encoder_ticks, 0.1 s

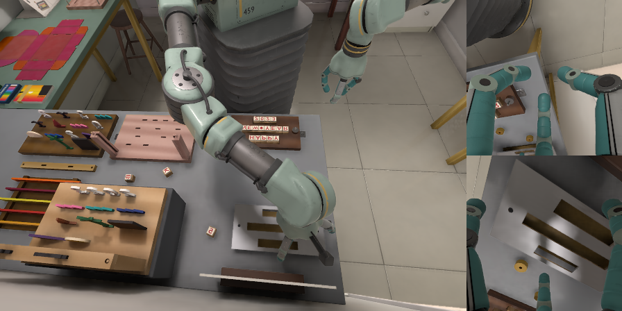R joints 85 21 -97 47 -109 88 -61, 671 -202 55, 7 12 -99, -50 -85 -13, 142, tips 0 -82 147, 71 41 146, -71 41 147. L joints 92 34 -97 127 -124 101 137, 380 120 109, 0 0 -100, 25 97 0, 39, tips 0 27 147, 24 -13 147, -23 -14 147. Torso joints 345. Base. Camera 719 -359 640, -47 16 -87, 43 90 -7
3017,2290,945,2584,809,3050,1359,142,0,-82,147,71,41,146,-71,41,147,3097,2438,940,3498,635,3200,3611,39,0,27,147,24,-13,147,-23,-14,147,345,0,0,2048

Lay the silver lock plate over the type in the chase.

3000,2285,947,2575,809,3034,1361,142,0,-83,147,71,41,147,-71,41,146,3097,2438,940,3499,635,3200,3611,38,0,27,147,24,-13,147,-23,-14,147,345,0,0,2048
